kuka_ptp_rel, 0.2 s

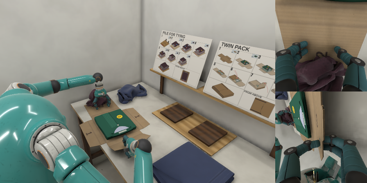R joints 19 63 -13 126 -90 54 -40, 384 -164 45, 21 74 -64, -16 -62 -77, 0, tips 0 -10 129, 12 5 130, -12 5 130. L joints 67 55 -39 79 -107 93 -165, 563 295 20, 0 -8 -100, -97 26 -2, 72, tips 0 45 146, 12 -44 147, -12 -45 147. Torso joints 440. Base. Camera -79 -715 757, 63 62 -47, 70 -72 -1

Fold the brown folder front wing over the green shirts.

R: PTP_REL {A1 -0.14, A2 0.04, A3 0.07, A4 0.11, A5 -0.02, A6 -0.05, A7 0.00}
R: GRIP(0.5)
L: PTP_REL {A1 -0.44, A2 1.09, A3 1.00, A4 0.53, A5 0.38, A6 -0.46, A7 1.55}
L: GRIP(70.8)
